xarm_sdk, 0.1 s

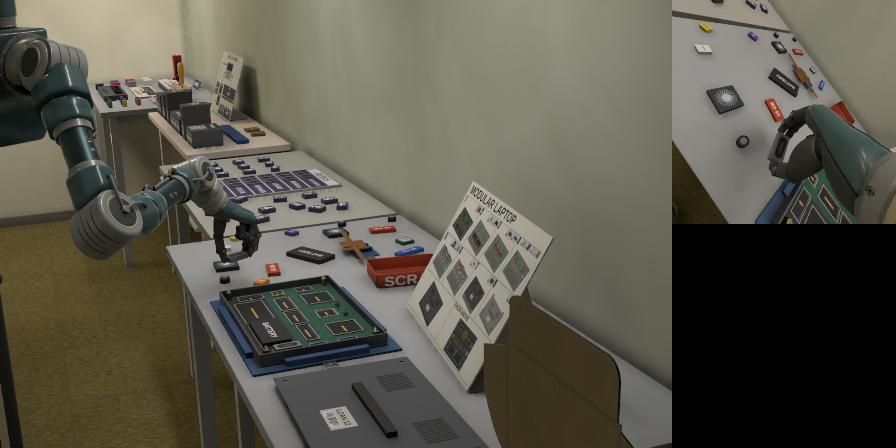R 391 -261 79, 0 1 -100, 100 -9 0, 45, tips 15 16 124, 24 76 125, 6 76 125, -10 42 56, -22 42 51. Base. Camera -902 -1751 704, 71 65 -28, 67 -74 -4
arm.set_servo_cartesian([391.5, -260.7, 78.8, 179.9, -0.5, 84.9])
arm.set_gripper_position(396)
arm.move_thumb(15.1, 16.3, 124.2)
arm.move_index(24.1, 75.8, 125.1)
arm.move_middle(6.4, 76.3, 125.0)
arm.move_ring(-10.4, 41.9, 56.2)
arm.move_little(-22.0, 42.0, 50.6)
base.move(0.0, 0.0, 0.0)

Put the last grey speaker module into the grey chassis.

arm.set_servo_cartesian([363.8, -314.0, 77.5, 180.0, -0.1, 72.4])
arm.set_gripper_position(267)
arm.move_thumb(15.2, 25.3, 123.3)
arm.move_index(23.7, 71.2, 124.4)
arm.move_middle(6.2, 72.7, 124.4)
arm.move_ring(-10.6, 42.1, 56.1)
arm.move_little(-21.5, 42.0, 50.4)
base.move(0.0, -0.1, 0.0)
